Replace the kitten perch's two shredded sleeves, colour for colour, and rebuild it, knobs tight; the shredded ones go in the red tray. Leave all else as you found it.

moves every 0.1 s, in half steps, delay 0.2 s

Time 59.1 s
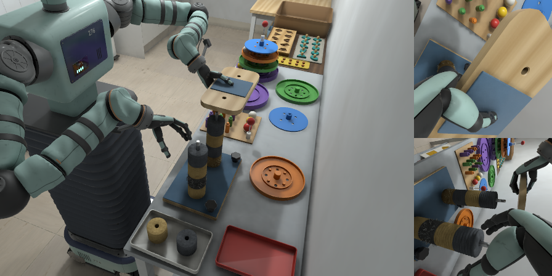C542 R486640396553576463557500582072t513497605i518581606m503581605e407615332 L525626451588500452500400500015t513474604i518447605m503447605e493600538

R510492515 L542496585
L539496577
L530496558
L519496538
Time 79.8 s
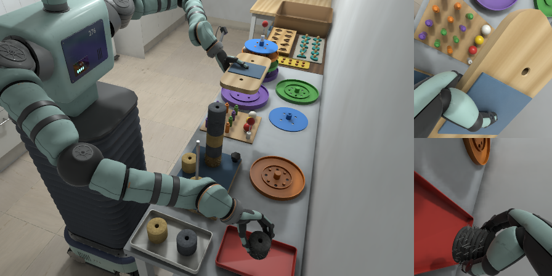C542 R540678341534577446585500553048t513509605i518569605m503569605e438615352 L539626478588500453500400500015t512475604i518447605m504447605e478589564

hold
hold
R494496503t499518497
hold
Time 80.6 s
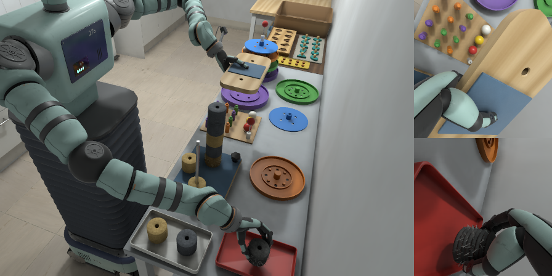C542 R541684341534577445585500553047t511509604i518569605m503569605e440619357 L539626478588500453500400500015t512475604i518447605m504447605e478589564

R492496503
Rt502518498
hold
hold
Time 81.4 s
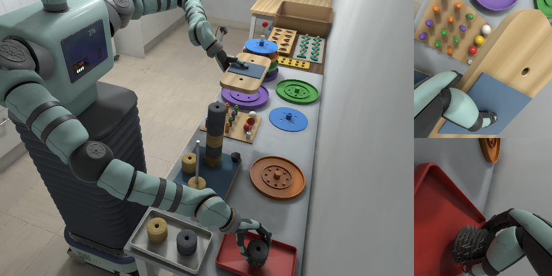C542 R540687342534577446585500553047t512509604i518569605m503569605e441620358 L538626478588500453500400500015t512475604i518447605m504447605e478589564

R496508503
hold
hold
hold
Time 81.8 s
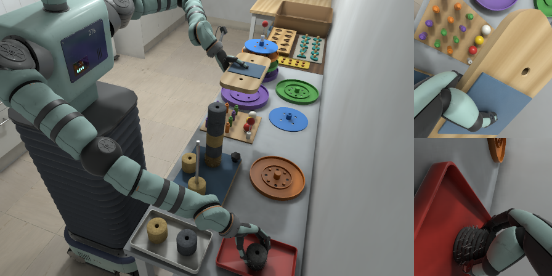C542 R541691342534576445585500553047t512509604i517569605m503569605e443622364 L538626478588500453500400500015t512475604i518447605m504447605e478589564

R494500501500498502500t501509500i500495500m500496500
Rt501500500i500501500m500500501
Rt500499500m500501500
R492498501500502500500t500499500i500502500m500502500
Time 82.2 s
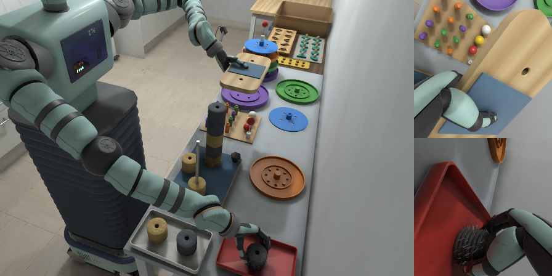C542 R541691342534577446584500554049t511508605i517570605m503569606e444623365 L538626478588500453500400500015t512475604i518447605m504447605e478589564

Rt500499500i500502500m500502499
R492494503t501498500i500503500m500503500
R486486512t501493500i500508500m500508500e490484471
R481476523t501490500i500509500m501510500e478484455
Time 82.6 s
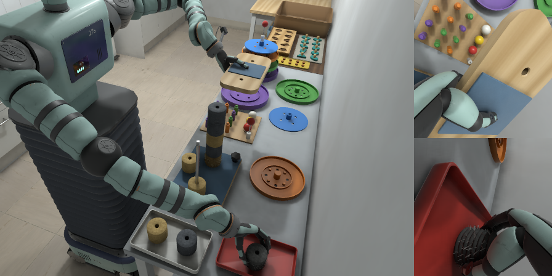C542 R541692342534577445585500553054t511505604i517572605m503572605e443622364 L539626478588500453500400500015t512475604i518447605m504447605e478589564

R478472527t501493500
R469462537502498500500m500504500
R456450546m500501500
R431456542500490500500
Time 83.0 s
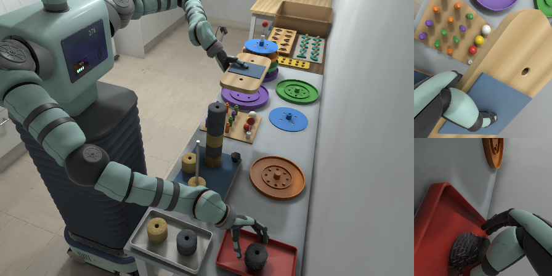C542 R536686348534577446585500553072t512497605i517581605m504582605e436620353 L539626478588500453500400500015t512475604i518447605m504447605e478589564

R407472529500482500500
R393488517502478500500
R387496512500474500500
R386498510500474500500
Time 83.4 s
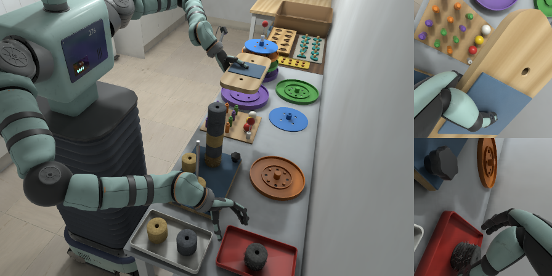C542 R518680355540576450578500562072t513497605i517581605m503582605e418619338 L539626478588500453500400500015t512475604i518447605m504447605e478589564

R387500512502474502500
R388500511502474502500
R394500510500476502500
R414500508500480502500
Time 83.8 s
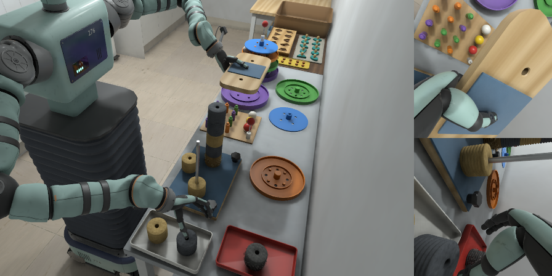C542 R494679357550576458565500576072t513497605i517581605m503582605e398614329 L538626478588500453500400500015t512475604i518447605m504447605e478589564

R440500504500486502500
R466502503502492502500 L498496500
hold
hold
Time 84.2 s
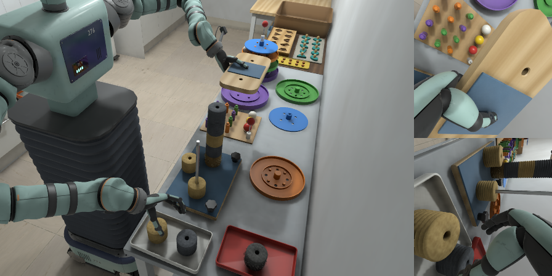C542 R481679359553577464556500583072t513497605i517581605m503582605e388609326 L538626478588500453500400500015t512475604i518447605m504447605e478589564

hold
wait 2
R498496500
R500496500
hold
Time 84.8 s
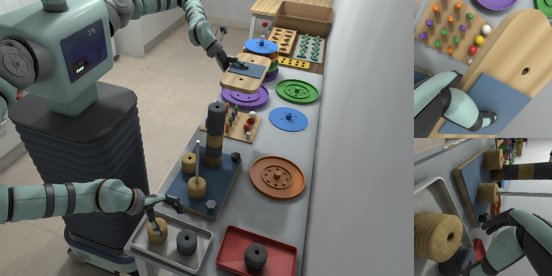C542 R481680359553577464556500583072t513497605i517581605m503582605e388609326 L538626478588500453500400500015t512475604i518447605m504447605e478589564

hold
R498498500
hold
R502500498
R513510490
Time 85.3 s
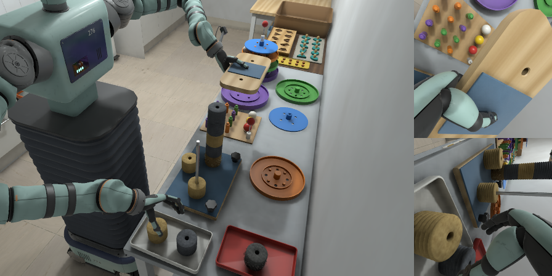C542 R481680358553577464556500583072t513497605i517581605m503582605e389609326 L538626478588500453500400500015t512475604i518447605m504447605e478589564

R522520485
R526526480498500500500
R528528480
R528528480
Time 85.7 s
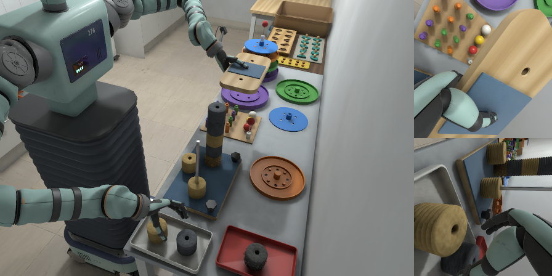C542 R486684355553577464556500583072t513497605i517581605m503582605e393611327 L538626478588500453500400500015t512475604i518447605m504447605e478589564

R524524483t500504500i501496500m500496500
R520518485t500510500i501490500m500490500
R513512490t500512500i500489500m500488500
R505504495t500511500i500489500m500488500
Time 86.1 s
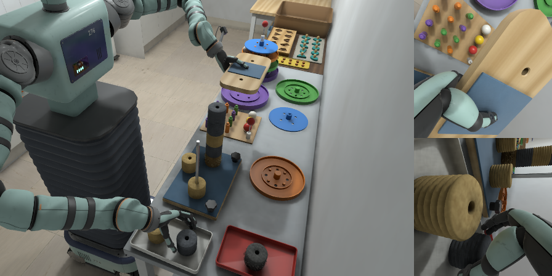C542 R491690352553577464556500583068t513499605i518579606m503580605e398613328 L538626478588500453500400500015t512475604i518447605m504447605e478589564

Rt500501500i499500500m500500499
Rt501506500i500497500m500501500
Rt501514499i500493499m500499499
R498488500t501517499i500490500m500496500
R498466500
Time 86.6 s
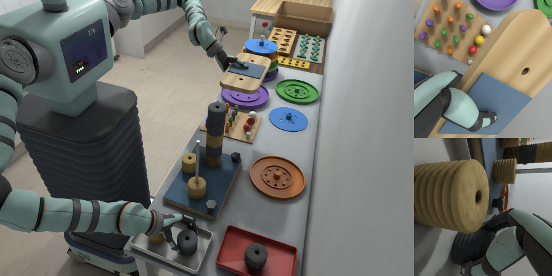C542 R493691351553577464556500583053t513506605i518572606m503572605e400614329 L538626478588500453500400500015t512475604i518447605m504447605e478589564

R499442504t501518498i500486499m500492499
R498426512
R499416522
R503408540
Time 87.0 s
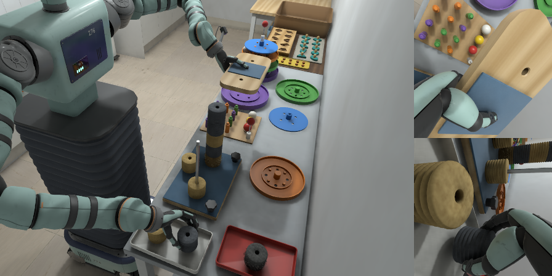C542 R493685351553577464556500583049t513509605i518571606m503571605e400609328 L539626478588500453500400500015t512475604i518447605m504447605e478589564

R505406552
R506406556
R506406558
R506406558 Lt502486496
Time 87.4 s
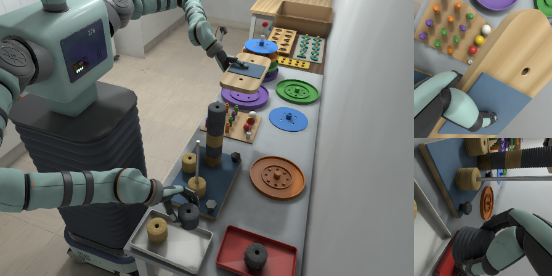C542 R494663360553577464556501583048t513509605i518570606m503570605e401595325 L538626478588500453500400500015t512475604i518447605m504447605e478589564

R506404556e523454505
R506404556e525450507
R506406558e530454510
R506408560e534458511
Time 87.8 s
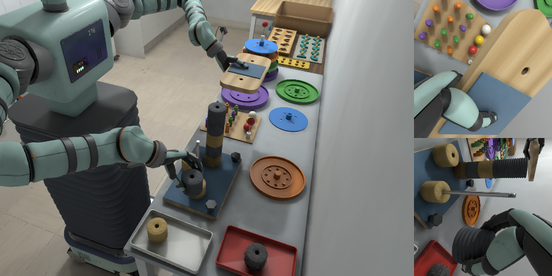C542 R495643372553577464556501583048t513509605i518570606m503570605e405584326 L538626478588500453500400500015t513475604i518447605m504447605e478589564

R507418564e543464518
R508448576e558484524
R508470574e560494526
R503500552e543512516
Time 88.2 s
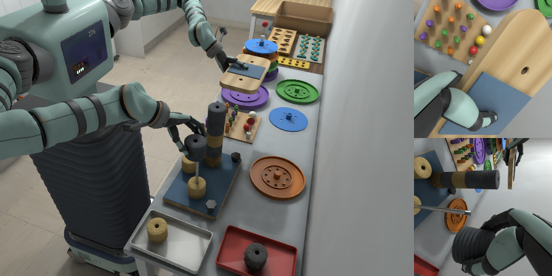C542 R497627384553577464556501583048t513509605i518570606m503570605e411578329 L538627478588501453501400500015t513474604i518447605m504447605e478590564

R500510528e526514511
R497506510502500498500
hold
hold
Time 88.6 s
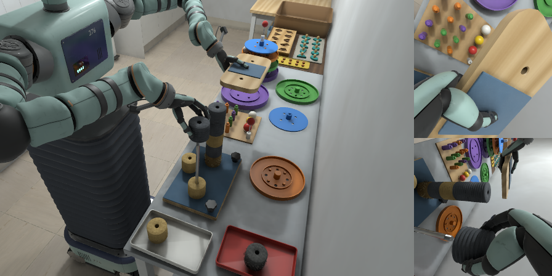C542 R498625396553577464556501583048t513509605i518570606m503570605e421578333 L539626478588500453500400500015t513474604i518447605m504447605e478589564

hold
R498508500
R496518501
R496518501
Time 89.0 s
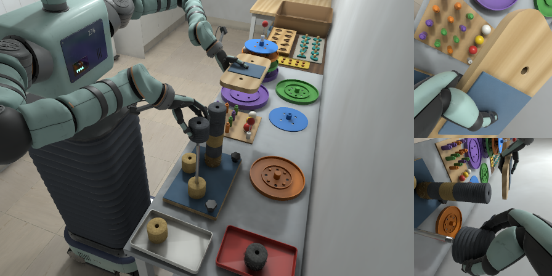C542 R498625396553577464556500583048t513509605i518570606m503570605e421579333 L538626478588500453500400500015t513474604i518447605m504447605e478589564

R496514499
R496512499
R496510501
R498504500
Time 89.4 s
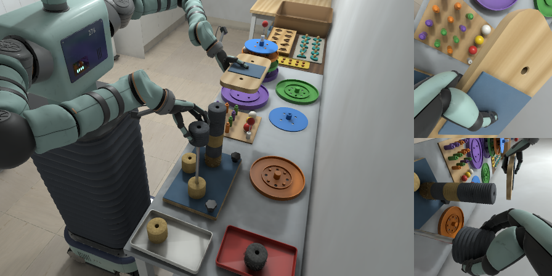C542 R498630396553577464556500583048t513509605i518570606m503570605e421583333 L539626478588500453500400500015t513474604i518447605m504447605e478589564

hold
hold
R496518501
R496542501t499517497
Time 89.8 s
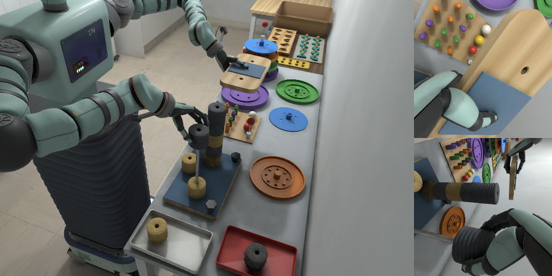C542 R498631396553577464556500583048t513509605i518570606m503570605e421583333 L538626478588500453500400500015t513474604i518447605m504447605e478589564

R498562500
R498578498
R498584500
R498586500t502518498
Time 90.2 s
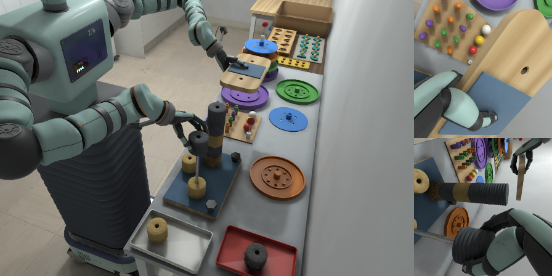C542 R498640396553577464556500583048t512509604i518569606m503570605e422590333 L538626478588500453500400500015t513474604i518447605m504447605e478589564

R498586498
R498582500e500556512 Lt500486496
R496572501
R496558501
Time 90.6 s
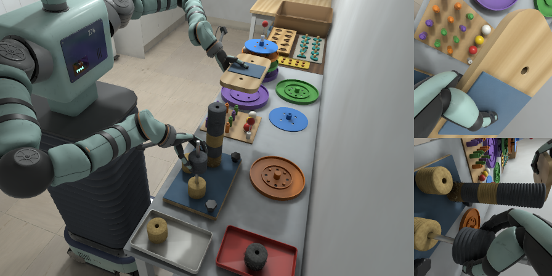C542 R498662396553577464556500583048t512508604i518569606m503569605e422607336 L538626478588500453500400500015t513474604i518447605m504447605e478589564

R498540500
R496526501
R496510499
hold
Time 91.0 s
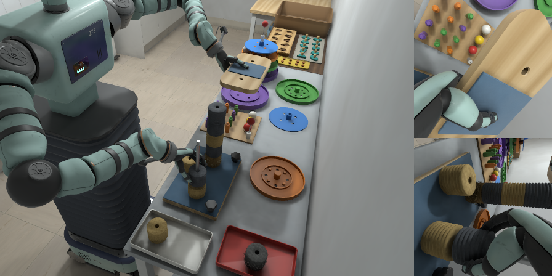C542 R498673396553577464556500583048t512508604i518569606m503569605e421614337 L539626478588500453500400500015t513474604i518447605m504447605e478589564

hold
hold
R498500498500498500500t501509500i499494500m500498500
Rt501500500i500500501m500499500
R498498500t500499500i500501500m500501500
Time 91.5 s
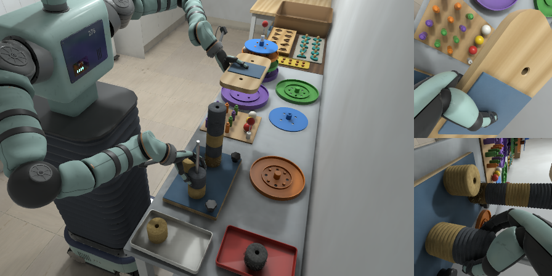C542 R498675396554576464556500583048t512508604i518569605m503569605e420615337 L538626478588500453500400500015t513474604i518447605m504447605e478589564

R498498500500502502500t500499500i501501500m500502500
Rt500499500i500502500m500502500
R494494501t501498500i500503500m500503500
R483482508t501493500i500509499m500508500
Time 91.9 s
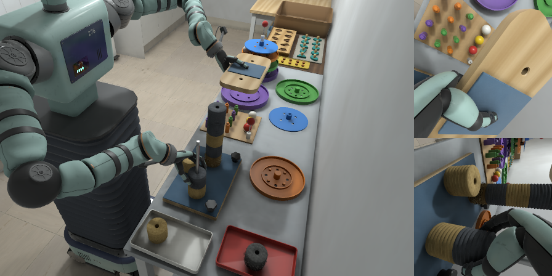C542 R498675396553577464556500583053t511505604i518571606m503571605e421615337 L538626478588500453500400500015t513474604i518447605m504447605e478589564

R472470518t501490500i500509499m500509500
R459458526t501493500
R452456535i500503500
R454472551
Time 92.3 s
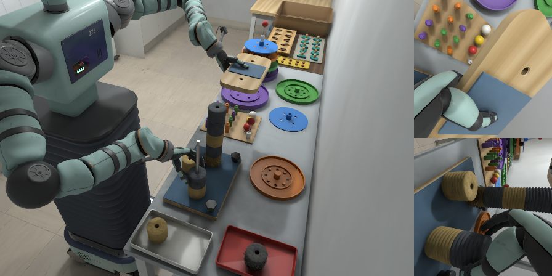C542 R495672398553577464556500583066t512499604i518579605m503578605e420614337 L539626478588500453500400500015t513474604i518447605m504447605e478589564

R461494566t500501500
R470514577e530550544
R477528582e532558556
R477532580e526562559
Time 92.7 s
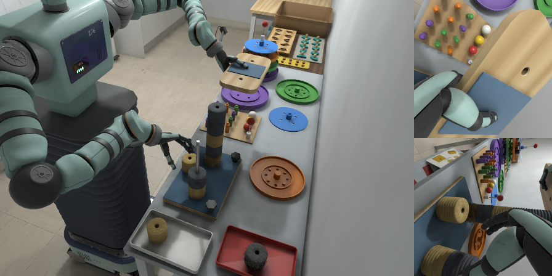C542 R485667411553577464556500583072t513497604i518582605m503581605e423621342 L538626478588500453500400500015t513474604i518447605m504447605e478589564

R480528571e518556556
R483522553e512540545
R489512534
R492506515
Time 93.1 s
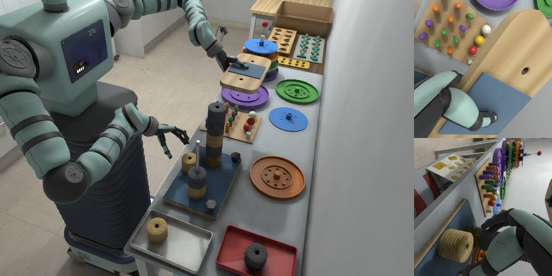C542 R481674428553577464556500583072t513497604i518582605m503581605e427633354 L539626478588500453500400500015t513474604i518447605m504447605e478589564

hold
R498496498
hold
R500498498
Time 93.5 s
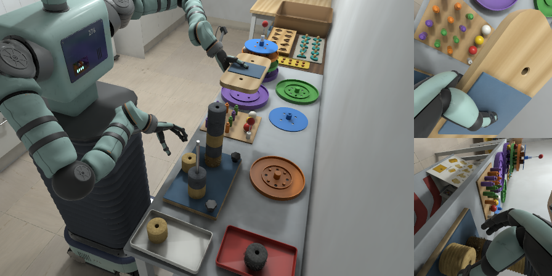C542 R480676431553577464556500583072t513497604i518582605m503581605e427634356 L539626478588500453500400500015t513474604i518447605m504447605e478589564

R509508491
R518518485
R526524480
R527528478
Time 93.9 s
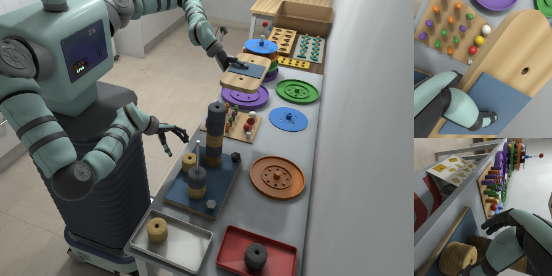C542 R482677430553577464556500583072t513497604i518582605m503581605e427634355 L538626478588500453500400500015t513474604i518447605m504447605e478589564

R527528478
R525526478t500504500i500497500m500497500
R520520483t500509500i500491500m500491500
R514514488t500513500i500488500m500488500
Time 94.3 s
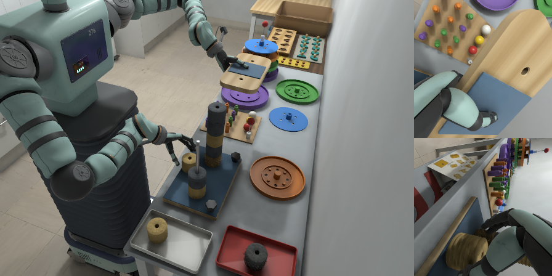C542 R489685425553577464556500583070t513498604i518581605m503581605e428632354 L539626478588500453500400500015t513474604i518447605m504447605e478589564

R507506493t500512500i500488500m500488500
R501500496t500503500i500498500m500499500
Rt500509500i500496500m501500500
Rt501516499i499493500m501498500
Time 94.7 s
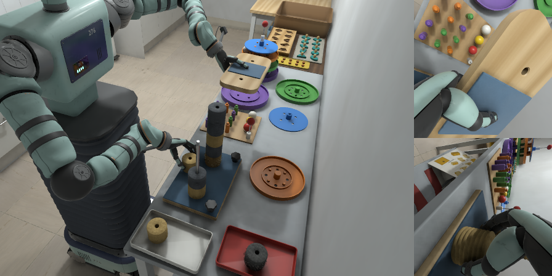C542 R492687423553577464556500583052t513506604i518571605m503571605e428632354 L538626478588500453500400500015t513474604i518447605m504447605e478589564

R498494498t501518498i499490499m500495499
R496476501t502519498i500487499m500492499e509486495
R498454500i500486499m500491499e513476490
R499438496e512468486
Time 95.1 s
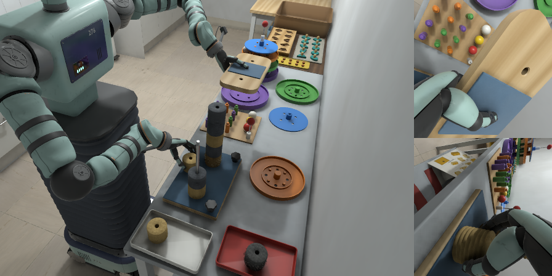C542 R491686423553577464556500583050t513509604i517571605m503572605e428632354 L539626478588500453500400500015t513474604i518447605m504447605e478589564

R499426494m500493499e514462484
R498416488e515452478
R501406480e512442472
R505402475e510434472
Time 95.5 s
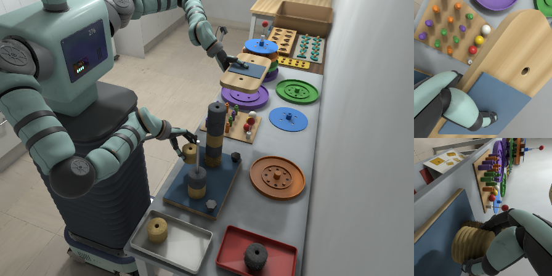C542 R492672422553577464556500583048t513509605i518570605m503570605e431625351 L539626478588500453500400500015t513474604i518447605m504447605e478589564

R504402473e509428475
R502402473
R503402475
R505402475
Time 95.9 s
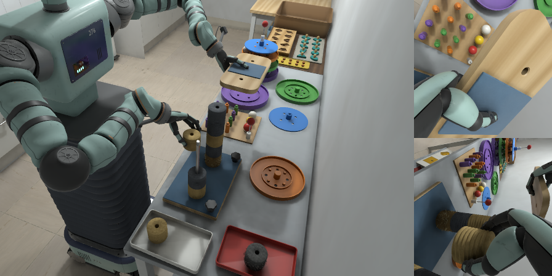C542 R493652417553577464556500583048t513509605i518570605m503570605e433611345 L539626478588500453500400500015t513474604i518447605m504447605e478589564

R504404471
R505412463
R510424454
R512452440
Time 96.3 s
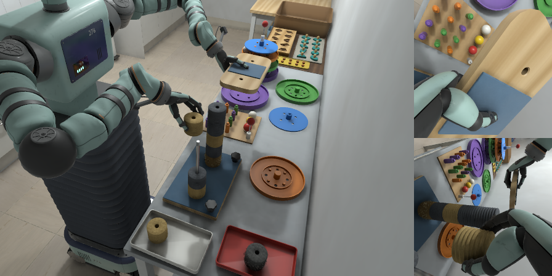C542 R495629410553577464556500583048t513509605i518570605m503570605e430591338 L539626478588500453500400500015t513474604i518447605m504447605e478589564

R513480432500500498500
R509502446
R504512469
R500508488t500519497i500489499
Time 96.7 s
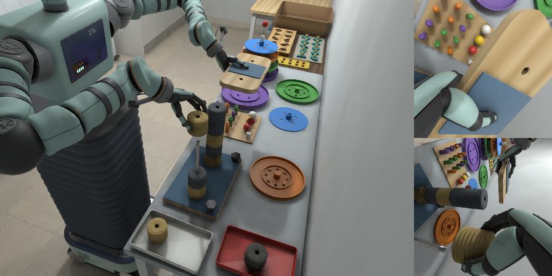C542 R498624398554577464556500583048t513509605i518570605m503570605e421586333 L538626478588500453500400500015t513474604i518447605m504447605e478589564

hold
hold
hold
R494510501
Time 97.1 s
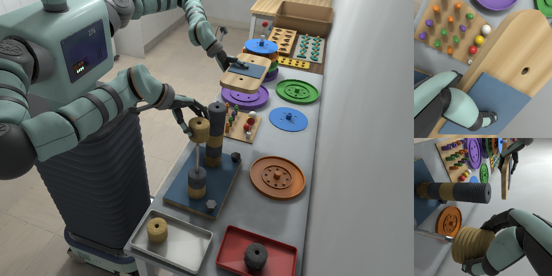C542 R498625396553577464556500583048t513509605i518570605m503570605e420587332 L539626478588500453500400500015t513474604i518447605m504447605e478589564

R492524501
R494526501
R496520501
R496510501
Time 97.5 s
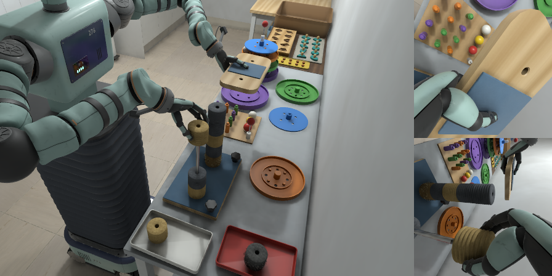C542 R498629396554576464556500583048t513509605i518570605m503570605e420590332 L538626478588500453500400500015t513474604i518447605m504447605e478589564

hold
hold
R496516501
R498538500
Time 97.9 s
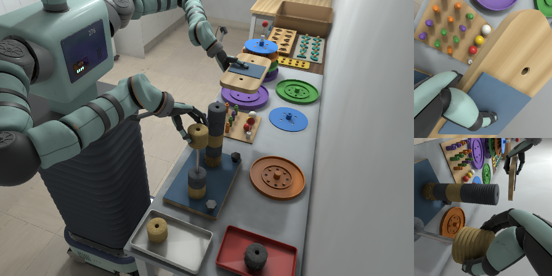C542 R498631396554577464556500583048t513509605i518570605m503570605e420592332 L539626478588500453500400500015t513474604i518447605m504447605e478589564

R498558498
R498572498
R498578500
R496576501e495550509
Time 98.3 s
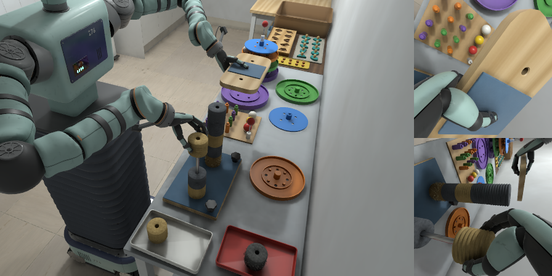C542 R498641396553577464556500583048t512509604i518570605m503570605e420597333 L538626478588500453500400500015t513474604i518447605m504447605e478589564

R496564501e497540508
R496552501
R496536501t502518498
R496522501
